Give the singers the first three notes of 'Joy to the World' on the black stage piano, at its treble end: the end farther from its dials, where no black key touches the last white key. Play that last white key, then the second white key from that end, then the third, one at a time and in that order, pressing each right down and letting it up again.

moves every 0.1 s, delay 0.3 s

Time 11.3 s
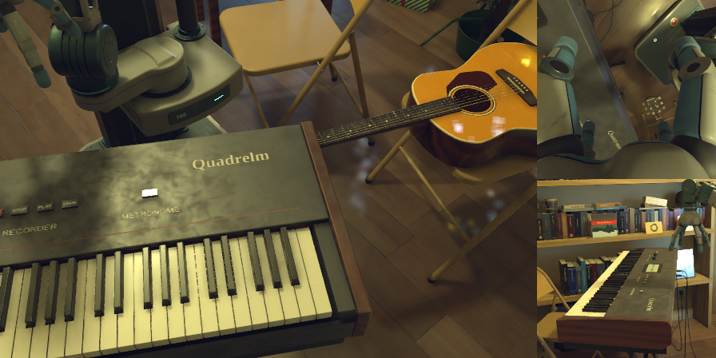C550 R395627426500600500579500561161t500407658i593500658m500593658r407500658e401599488

hold
Rt500508504i496500502m500496502r504500502
Rt500540511i480500508m500480508r520500508
Rt500574508i455500511m500455511r545500511
Rt500597489i444500509m500444509r556500509
Rt500583474i449500503m500449503r551500503
Rt500549477i469500499m500469499r531500499
Ri488500499m500488499r512500499
Ri500500499m500495498r500500499
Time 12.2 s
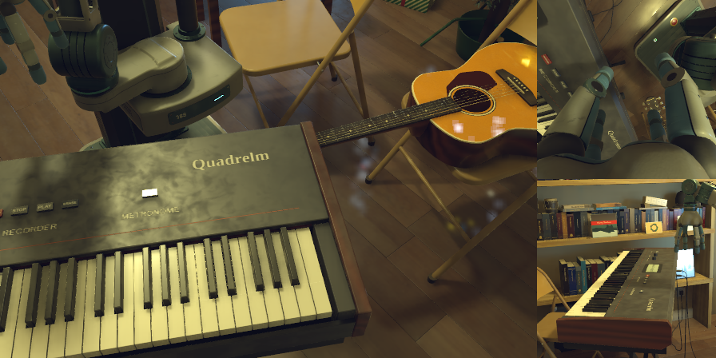C550 R395627426500600500579500561035t500494663i548500669m500548669r452500669e401599488

Rt500499500i495500493m500490492r505500493
R500500500t500490505i492500477m500487476r508500477
Rt500484507i491500462m500487461r509500462
Rt500483508i497500466m500491464r503500466
Ri502500476m500489472r498500476
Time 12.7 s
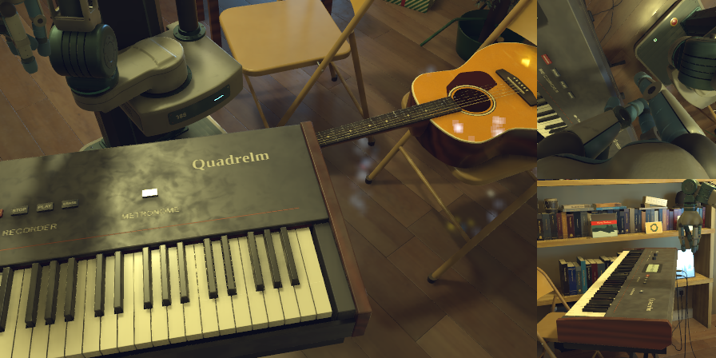C550 R395627426500600500579500561000t500521648i525500665m500531666r475500665e401599488

Rt500496501i502500491m500499485r498500491
Rt500494502i503500497r497500497
Rt500495502i501500497m500502497r499500497
Rt500496502
R500501500e500496503
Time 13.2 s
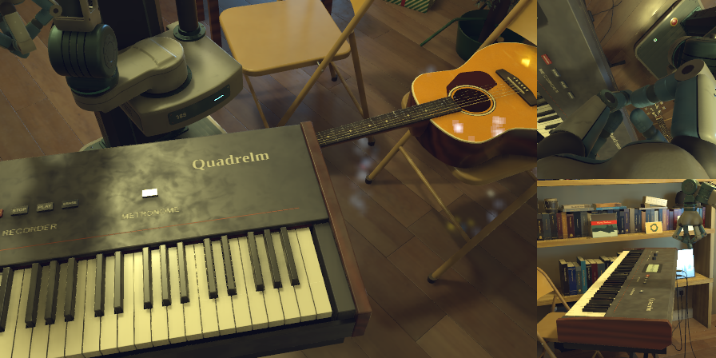C550 R395627426500600500579500561000t500504656i520500628m500520628r480500628e401599488

Rm500499500e500492505
Rt500501500e499489507
Re499486508
Re499484509
Re499482509
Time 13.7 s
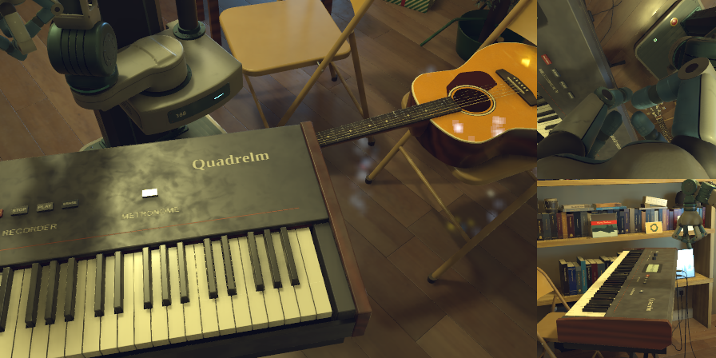C550 R395627426500600500579500561003t500499658i521500625m500521625r479500625e401597489

Re499482508
Re499482507
Re499483506
R500499500e499485506
Re500488504
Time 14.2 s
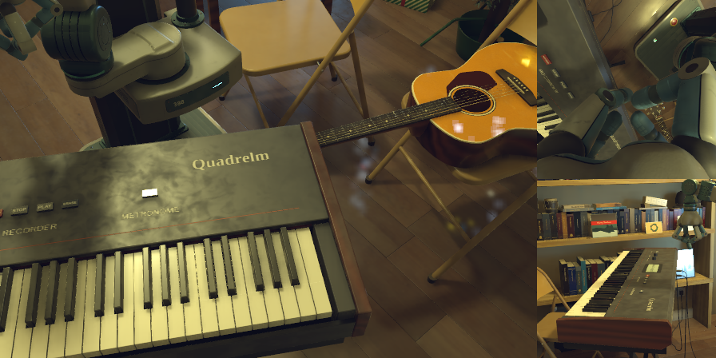C550 R395628426500600500579500561002t500500658i521500625m500521625r479500625e401587494

Re500491503
R500499500
hold
hold
hold
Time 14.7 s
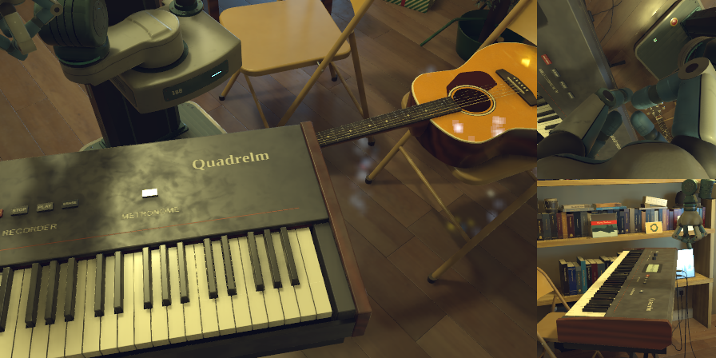C550 R395627426500600500579500561002t500500658i521500625m500521625r479500625e400581495

hold
Re492497501
Re486495502
Re485496501
Re486497501
Re488497501
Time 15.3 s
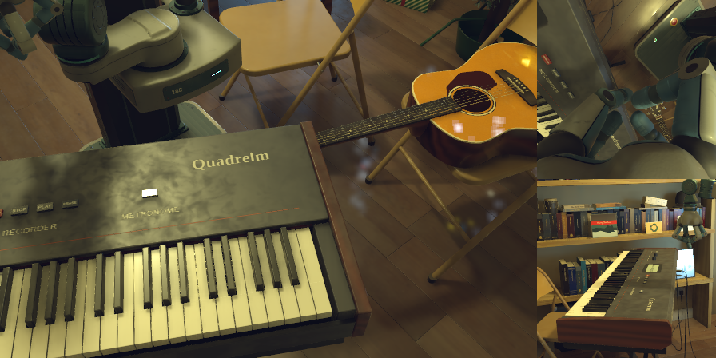C550 R395627426500600500579500561002t500500658i521500625m500521625r479500625e399581496

Re490497500
hold
R504500498e494499498
R514502491498497499500
R524503484497495498500
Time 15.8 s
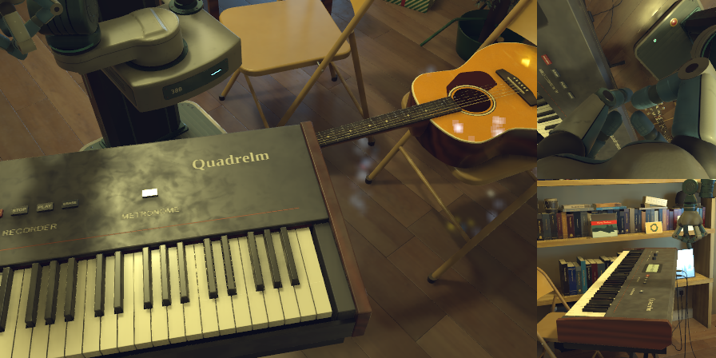C550 R395627426500600500579500561002t500500658i521500625m500521625r479500625e392579496

R535504476497495498500
R539505472496495498500
R537504473496494498500e513501466
R536504476496494498500
R538506477496495498500
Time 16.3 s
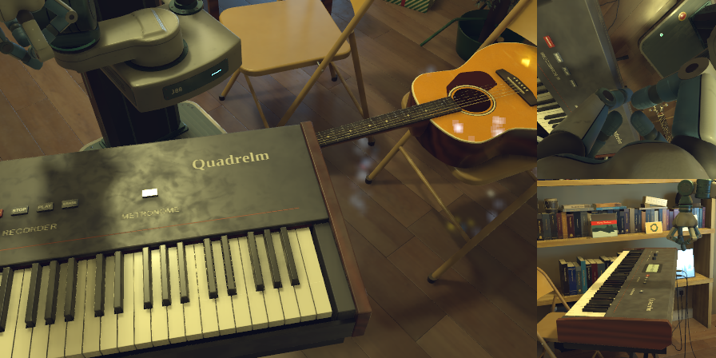C550 R407629418502600496575501566002t500500658i521500625m500521625r479500625e393578487

R541506473496495498500
R543506471496494498500
R543505469495494498500
R542505471495494498500
R542505471495494499500
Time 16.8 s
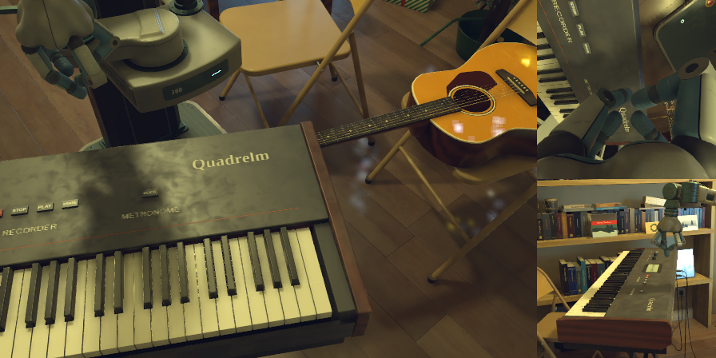C550 R428632403506599490568504573002t500500658i521500625m500521625r479500625e404584470

R543506470495494499500
R543506470495495498500
R542506470494494498500
R542507470494494499500
R542507470495494499500
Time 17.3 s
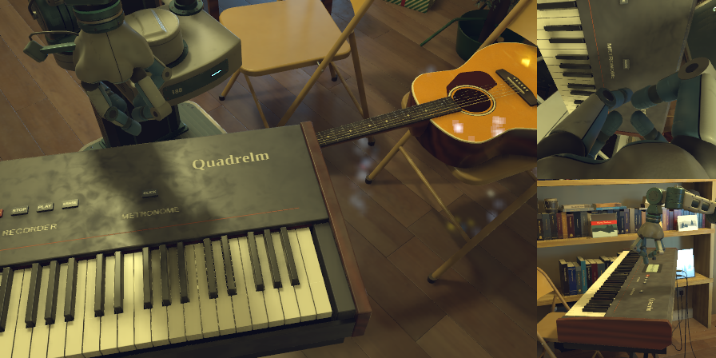C550 R448635388508598484560508580002t500500658i521500625m500521625r479500625e415590458

R543507470495494498500
R542508470494495498500
R541509470494495499500
R542510470495494499500e532518475
R542511470495494499500e533520475
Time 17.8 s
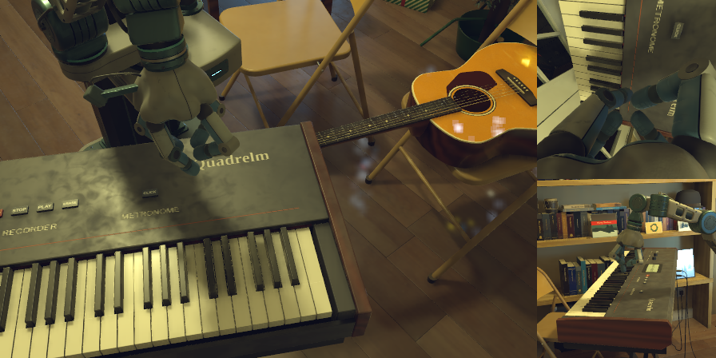C550 R474640369513596476549515586002t500500658i521500625m500521625r479500625e432599440

R541513471494495499500e533520478
R541513471494495499500
R541517471494494500500
R540518471494494500500
R535518475494495499500
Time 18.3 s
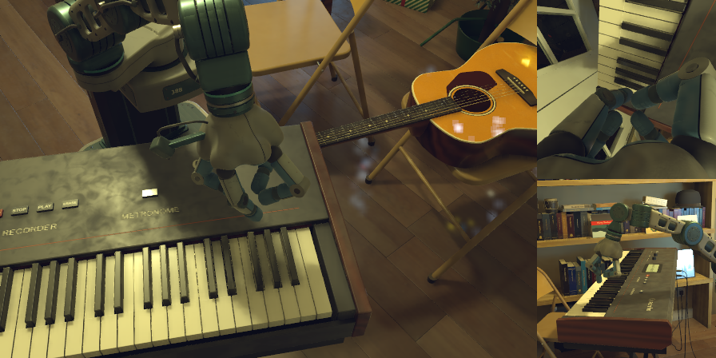C550 R494645355516594469541522588002t500500658i521500625m500521625r479500625e446607429

R528518479495496499500
R520515484496497499500e515517490
R514512489e511515493
R507507493498499500500
R502503497
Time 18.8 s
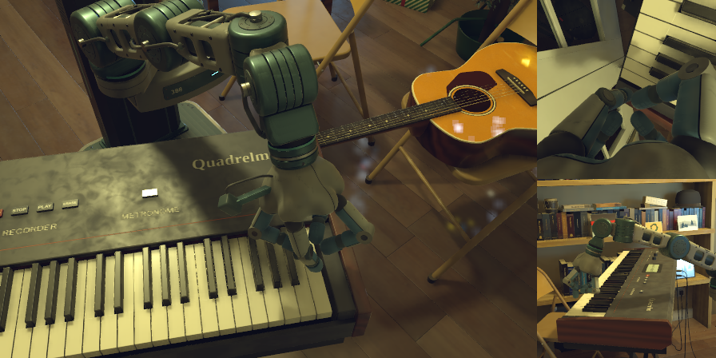C550 R515656340520591463532530590002t500500658i521500625m500521625r479500625e463618419

hold
hold
R496513499
R493524498
R494525497
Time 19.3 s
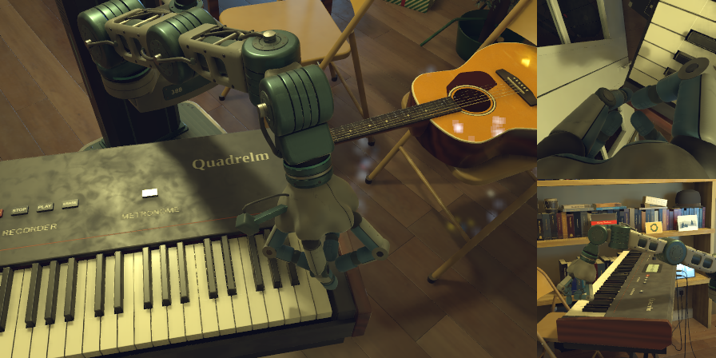C550 R518658337520590461530532590002t500500658i521500625m500521625r479500625e465620418

R499519499
R500515501
R500512501e498510500
R500507500
R500502500
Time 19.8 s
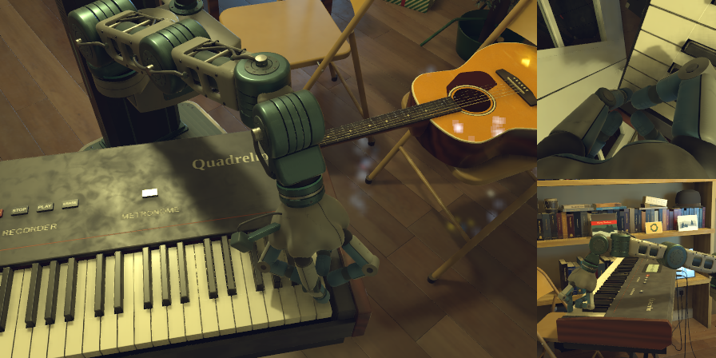C550 R516669337520590461530532590002t500500658i521500625m500521625r479500625e461626418

R500496500t500499500
R499489500
R495486499
R491488498
R488493497
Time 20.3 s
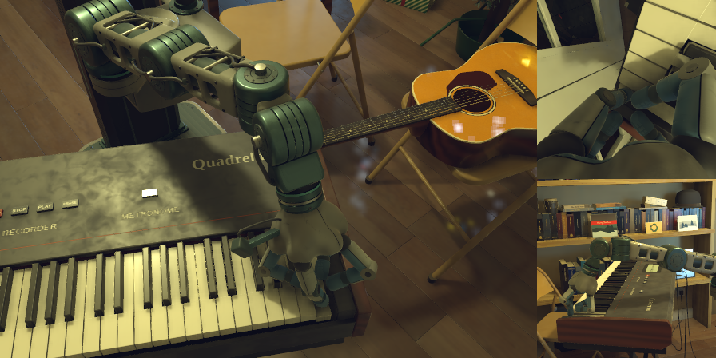C550 R516670337520590461530532590001t500500657i521500625m500521625r479500625e461627418

R487499498
R491506499
R496511499
R500514500e496503501
R500512500e495501502
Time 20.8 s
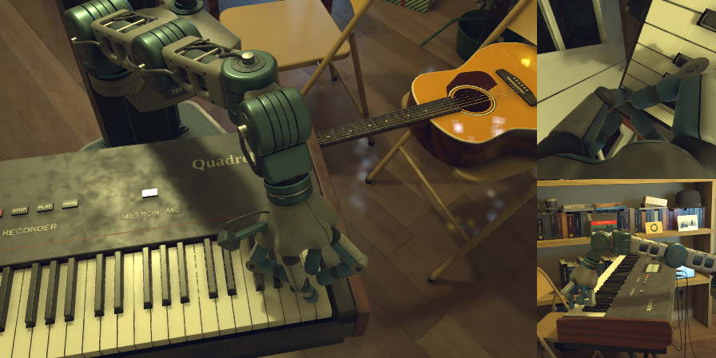C550 R511666336520590461530532590002t500500657i521500625m500521625r479500625e457625418

R499506500t500501500e498501500
R500501500e498500501
R500495500
R499489500
R496487499
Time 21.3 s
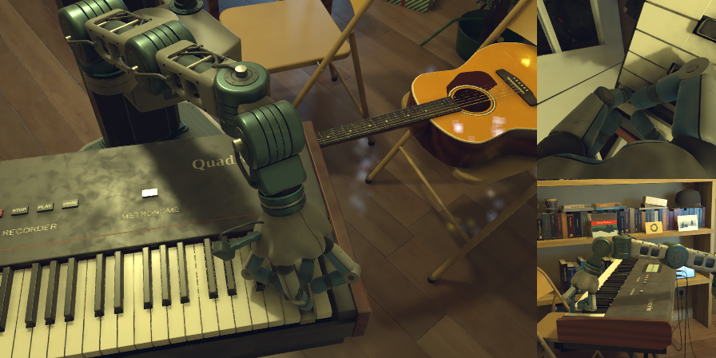C550 R510671336520590461530532590002t500500658i521500625m500521625r479500625e455626418

R492489498
R488493497
R486499497
R491506499
R496511500
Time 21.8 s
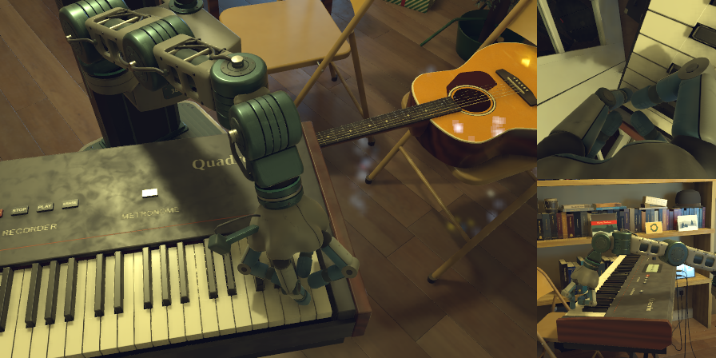C550 R508666335520590461530532590001t500500657i521500625m500521625r479500625e453623418

R500513500
R500512500
R500507500t500499500
hold
R500496500
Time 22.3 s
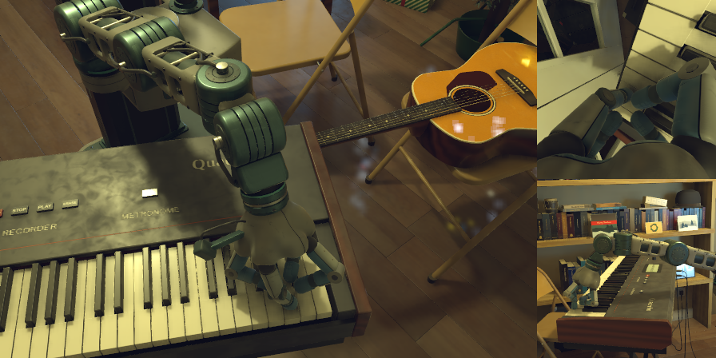C550 R504670335520590461530532590001t500501657i521500625m500521625r479500625e451625418

R500488500e503498499
R500480500
R500479500
R500486500
R500496500
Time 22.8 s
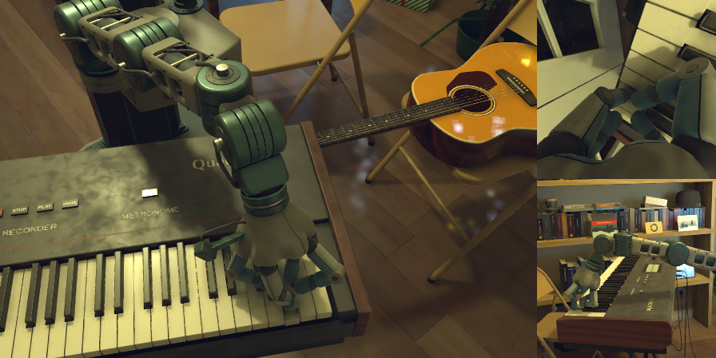C550 R504668335520590461530532590002t500500657i521500625m500521625r479500625e451624418

hold
hold
R499482502
R498465504
R495455511
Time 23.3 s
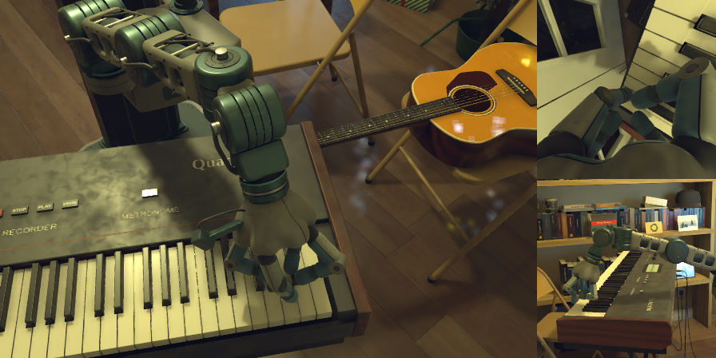C550 R504663335520590461530532590002t500500657i521500625m500521625r479500625e452622418

R493456516
R491463518
R493476517
R495488509
R498496503
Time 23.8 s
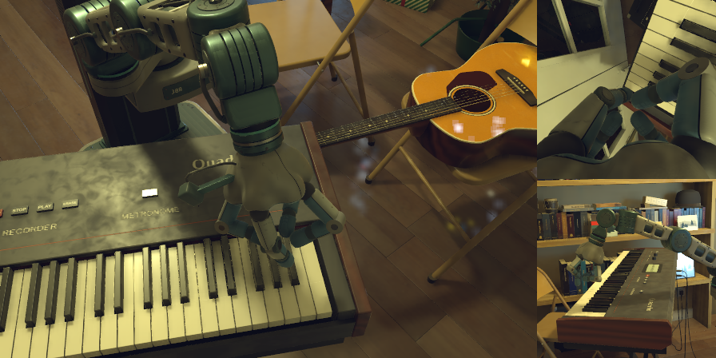C550 R501642341521590461530532590002t500500657i521500625m500521625r479500625e452608423

hold
hold
hold
hold
hold
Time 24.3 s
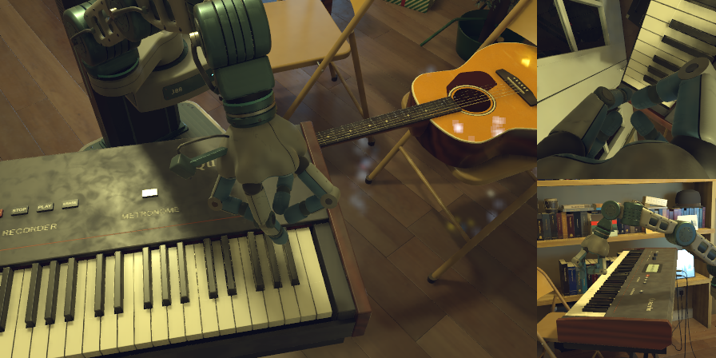C550 R500639343520590461530532590002t500500657i521500625m500521625r479500625e451605425

hold
hold
hold
hold
hold
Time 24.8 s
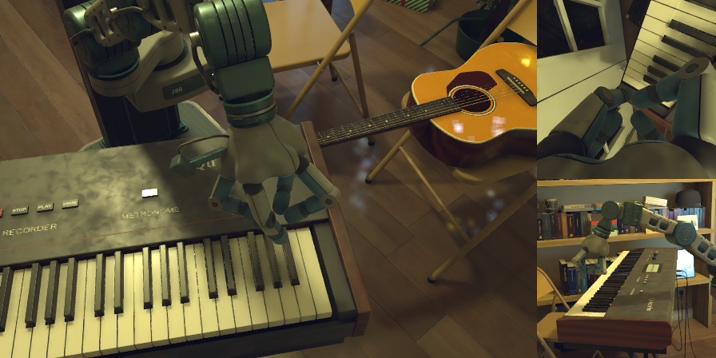C550 R500639343520590461530532590002t500500657i521500625m500521625r479500625e451605425

hold
hold
hold
hold
hold
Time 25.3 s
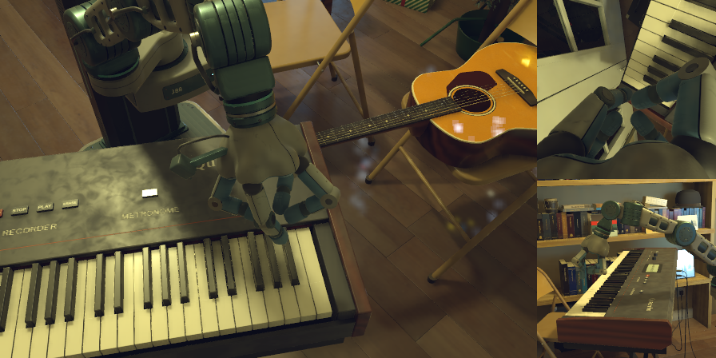C550 R500639343520590461530532590002t500500657i521500625m500521625r479500625e451605425

done
